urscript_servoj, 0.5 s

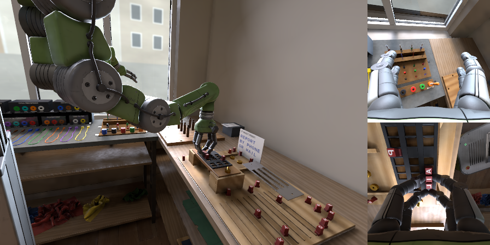R joints -8 4 46 54 129 133 -21, 543 -138 100, -1 -3 -100, -94 34 0, 10, tips 18 -12 147, 18 14 148, -18 6 147, -18 -8 147. L joints 42 -3 48 94 147 106 -105, 498 572 352, 59 52 -62, 78 -57 26, 126, tips 18 74 147, 18 -74 147, -18 -74 147, -18 74 147. Torso joints 754. Base. Camera 3 -591 425, 65 71 -27, 75 -66 5
servoj([-0.1405, 0.0740, 0.8027, 0.9422, 2.2584, 2.3207, -0.3751]) # right
rq_move(235) # right
set_thumb([0.018, -0.012, 0.147]) # right
set_index([0.018, 0.014, 0.148]) # right
set_middle([-0.018, 0.006, 0.147]) # right
set_ring([-0.018, -0.008, 0.147]) # right
servoj([0.7357, -0.0508, 0.8415, 1.6455, 2.5630, 1.8522, -1.8304]) # left
rq_move(0) # left
set_thumb([0.018, 0.074, 0.147]) # left
set_index([0.018, -0.074, 0.147]) # left
set_middle([-0.018, -0.074, 0.147]) # left
set_ring([-0.018, 0.074, 0.147]) # left
set_torso([0.754])
set_base([0.000, 0.000, 0.0000])

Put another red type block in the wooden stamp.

servoj([-0.1394, 0.0639, 0.8623, 0.9306, 2.2081, 2.3914, -0.4158]) # right
rq_move(208) # right
set_thumb([0.018, -0.020, 0.146]) # right
set_index([0.018, 0.020, 0.147]) # right
set_middle([-0.018, 0.018, 0.147]) # right
set_ring([-0.018, -0.018, 0.146]) # right
